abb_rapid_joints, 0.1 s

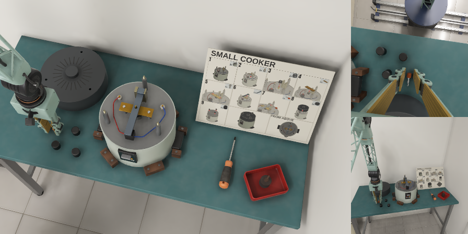R joints 9 49 121 0 10 171, 664 -98 773, -1 0 -100, 0 100 0, 30. Torso joints 146. Base. Camera 168 -679 2141, 43 10 -90, 24 -97 0
MoveAbsJ [8.8,48.9,121.3,0.3,10.2,170.7], vmax, fine, tool0;
g_MoveTo 30.1;
Set_torso [145.9];
Set_base [0.0,0.0,0.0];

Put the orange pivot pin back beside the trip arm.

MoveAbsJ [8.7,49.6,121.5,0.2,9.0,170.8], vmax, fine, tool0;
